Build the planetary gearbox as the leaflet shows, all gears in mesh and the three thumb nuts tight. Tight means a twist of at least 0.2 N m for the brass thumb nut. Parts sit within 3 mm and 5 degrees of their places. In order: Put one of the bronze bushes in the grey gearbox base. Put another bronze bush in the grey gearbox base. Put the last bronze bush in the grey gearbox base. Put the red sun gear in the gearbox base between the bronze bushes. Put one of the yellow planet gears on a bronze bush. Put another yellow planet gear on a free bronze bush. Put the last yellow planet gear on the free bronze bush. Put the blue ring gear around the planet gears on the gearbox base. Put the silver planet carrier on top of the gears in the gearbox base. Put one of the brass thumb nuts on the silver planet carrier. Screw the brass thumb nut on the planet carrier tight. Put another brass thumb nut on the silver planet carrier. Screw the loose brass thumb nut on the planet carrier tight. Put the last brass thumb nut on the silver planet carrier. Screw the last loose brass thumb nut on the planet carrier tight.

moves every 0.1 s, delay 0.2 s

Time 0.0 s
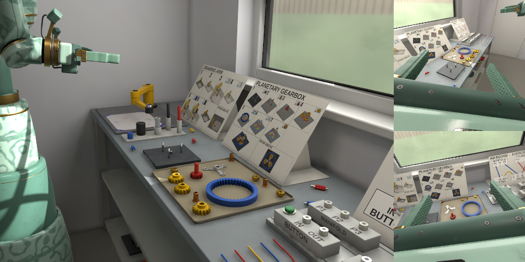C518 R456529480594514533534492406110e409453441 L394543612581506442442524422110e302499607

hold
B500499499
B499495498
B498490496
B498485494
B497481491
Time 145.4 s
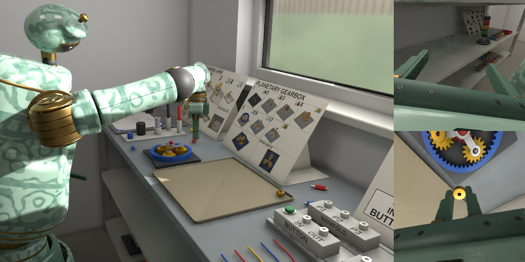C518 R504608564500600499495501600023e494547491 L390669582595506469469523408110e313612556

R481509517501476500500
R489514508
R496511502500499500500
hold
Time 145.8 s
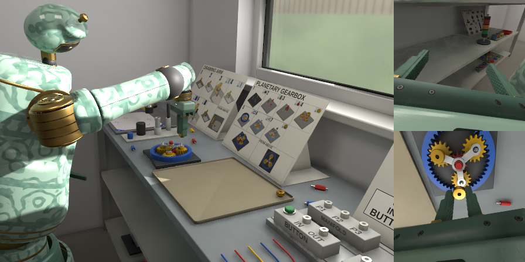C518 R493610573499600500451500587023e487548501 L390669582595506469469524408110e313612556

hold
R499499500
hold
R500500500500497500500
R500502500500494500500
R500504500500491500500
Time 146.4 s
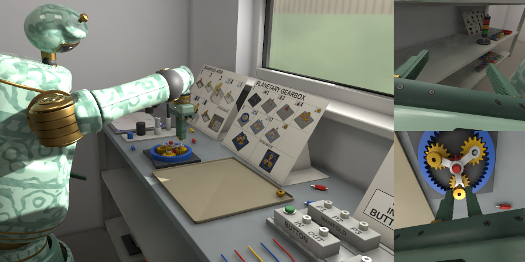C518 R492612574499600500451500587023e487549502 L390669582595506469469524408110e313612556

R500504500500489500500
R500503500500489500500
R500503500500492499500
R500504500500496499500
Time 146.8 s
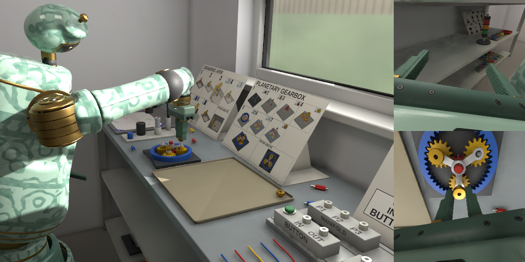C518 R492613574499600500443500582023e487550502 L390669582595506469469524408110e313612556

R499505500500498500500
R499505500
R500504500
R500502500
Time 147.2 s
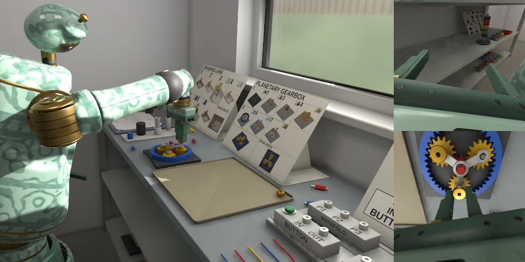C518 R492616574500600499435500576023e487551502 L390669582595506469469524408110e313612556

hold
hold
R500502500500525500500
R500502500500549500500
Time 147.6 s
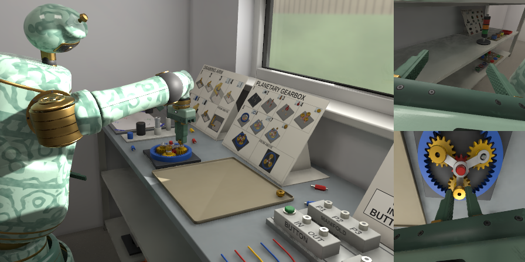C518 R492616574500600500435500576023e486551503 L390669582595506469469524408110e313612556

R500502500500560500500
R500502500500561500500
R500502500500562500500
R500502500500562500500e502508498
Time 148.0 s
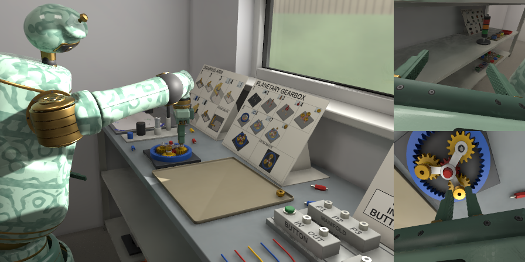C518 R492616574499600499494500600023e487552503 L390669582595506469469524408110e313612556

R500502500500562500500
R500502500500561500500
R500502500500561500500
R500502500500562500500
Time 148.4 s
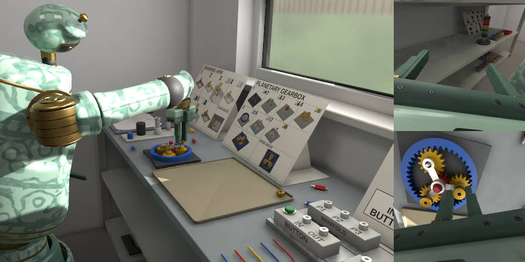C518 R492616574499600500573501568023e487554502 L390669582595506469469524408110e313612556

R500502500500561500500
R500502500500562500500
R500502500500562500500
R500502500500562500500
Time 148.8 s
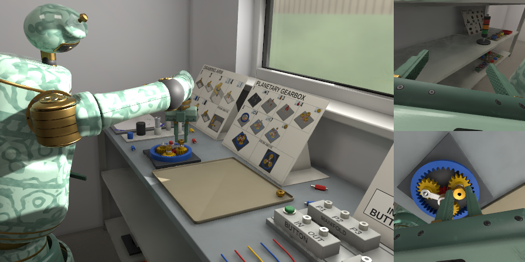C518 R492616574499600500599501487023e487556502 L390669582595506469469524408110e313612556

R500502500500561500500e501510499
R500501499500561500500
R500501499500561500500
R500501500500562500500
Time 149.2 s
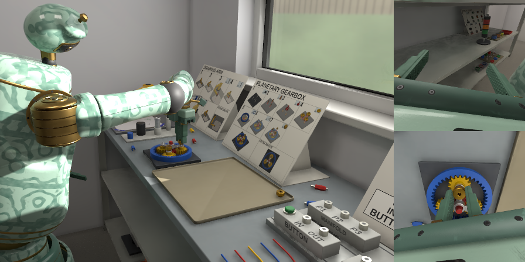C518 R492616574499600500562500422023e488558502 L390669582595506469469524408110e313612556

R500501500500562500500
R500501500500561500500
R500501499500562500500
R500501499500562500500
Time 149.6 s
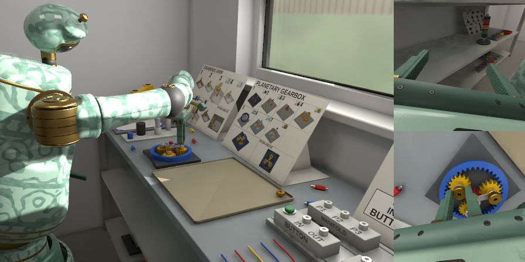C518 R492616574500600500469500405023e488560502 L390669582595506469469524408110e313612556

R500501499500561500500e499512500
R500501500500561500500
R500501500500562500500
R500501500500559500500
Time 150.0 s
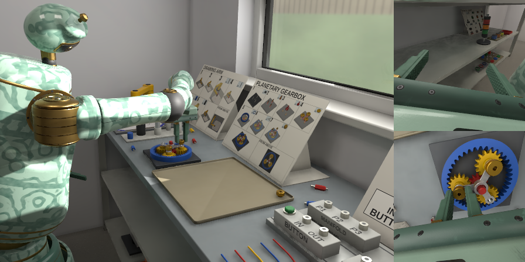C518 R492616574500600500412500453023e488564502 L390669582595506469469524408110e313612556

R500501500501537500500
R500501500501515500500
hold
hold
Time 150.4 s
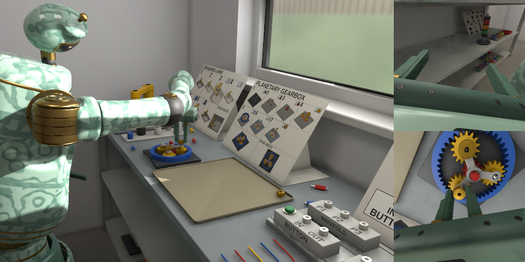C518 R492616574500600500404500527023e487567502 L390669582595506469469524408110e313612556

R500501499500500500514
R500501499500500500510
R500501500
hold
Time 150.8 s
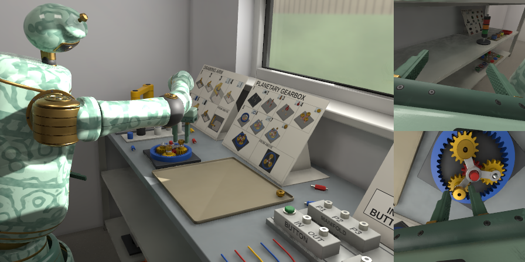C518 R492617574500600500404500527037e487567502 L390669582595506469469524408110e313612556

R500499500500496500500
R500499499500476500500
R500500499500454500500
R499499500500442500500
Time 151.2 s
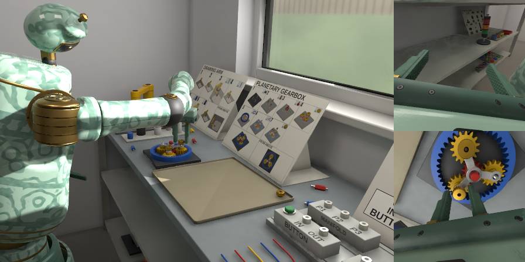C518 R492617574500600500402500522033e487567502 L390669582595506469469524408110e313612556

R499499500500440500500
R500499500500440500500
R500500499500440500500
R500499500500439500500
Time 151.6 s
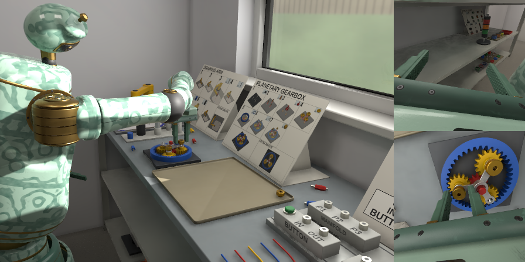C518 R492617574500600500417500444033e488564502 L390669582595506469469524408110e313612556

R500499500500439500500
R499499500500440500500
R500500500500440500500e500497500
R500500500500439500500
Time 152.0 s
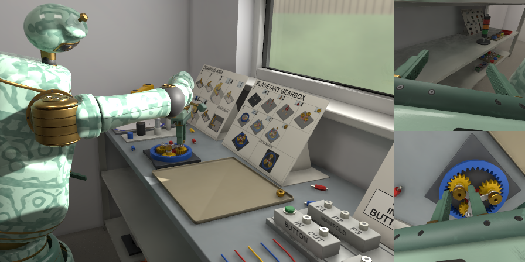C518 R492617574499600500490500401033e488560502 L390669582595506469469524408110e313612556

R500499500500439500500
R499498500500439500500
R499499499500440500500
R500500500500440500500
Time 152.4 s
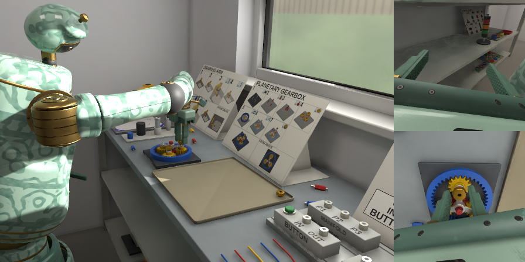C518 R492617574499600500570500428033e488558502 L390669582595506469469524408110e313612556

R500499500500440500500
R500499500500439500500
R500499499500439500500
R500500500500439500500
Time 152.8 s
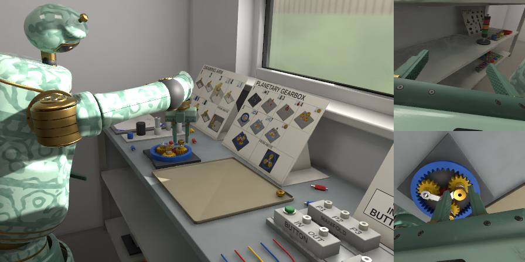C518 R492617574500600499600500507033e487556502 L390669582595506469469524408110e313612556

R500500500500440500500
R499499500500440501500
R499499499500439501500
R500499499500439500500
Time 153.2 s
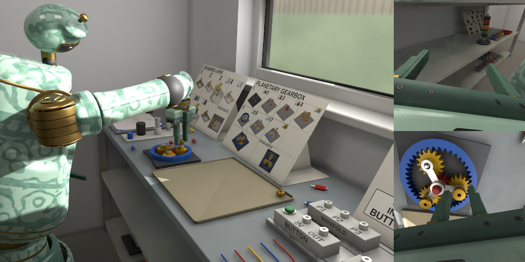C518 R492617574500600500559500581033e487554502 L390669582595506469469524408110e313612556

R500500500500443500500
R500500500500464500500
R500499500500486500500
hold
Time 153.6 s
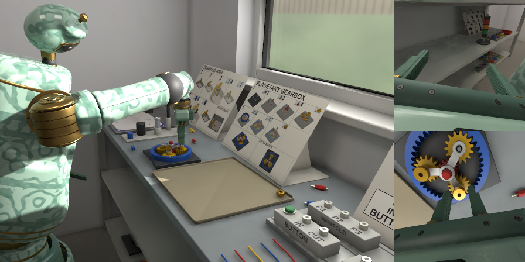C518 R492617574499600500480500598033e487552502 L390669582595506469469524408110e313612556

hold
R499500500500500500467
Re501504499
hold
hold
